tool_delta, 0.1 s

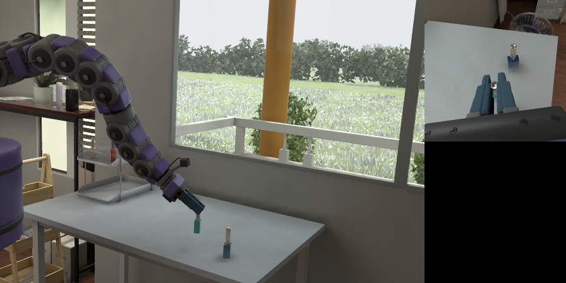R -18 485 1439, 77 63 -8, -10 0 -99, 12. Base. Camera 617, 1 18 98, 100 -5 0

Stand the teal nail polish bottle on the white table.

R479506523499501501488 B500500500
